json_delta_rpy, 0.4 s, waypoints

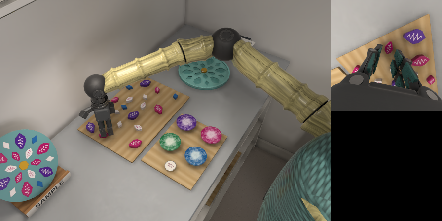R 845 114 857, -1 0 -100, 83 -56 -1, 34. Base. Camera 142 542 1823, 45 -51 -74, -75 -66 0

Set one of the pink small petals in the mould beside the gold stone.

{"arm": {"position": {"x": 0.6, "y": -1.1, "z": -22.7}}}
